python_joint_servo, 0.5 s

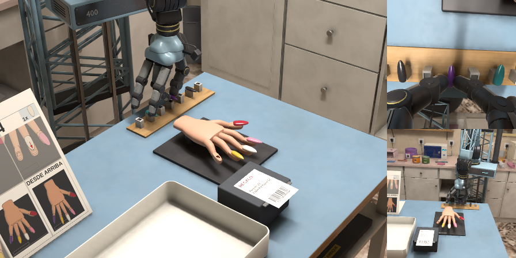R joints -12 27 -10 140 15 14 61, 472 15 877, 1 -2 -100, 30 -95 2, 5, tips 0 -16 175, 30 101 174, 0 12 177, -30 101 174. Torso joints 525. Camera 1779 -735 1751, -71 45 -55, 54 84 -2
arm.servo_j([-0.215, 0.469, -0.181, 2.445, 0.264, 0.237, 1.065])
arm.gripper.move(0.005)
arm.move_thumb(0.000, -0.016, 0.175)
arm.move_index(0.030, 0.101, 0.174)
arm.move_middle(0.000, 0.012, 0.177)
arm.move_ring(-0.030, 0.101, 0.174)
torso.move(0.525)

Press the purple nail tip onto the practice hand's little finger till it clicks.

arm.servo_j([-0.262, 0.415, -0.239, 2.420, 0.240, 0.321, 1.101])
arm.gripper.move(0.000)
arm.move_thumb(0.000, -0.010, 0.173)
arm.move_index(0.030, 0.094, 0.176)
arm.move_middle(0.000, 0.001, 0.173)
arm.move_ring(-0.030, 0.094, 0.176)
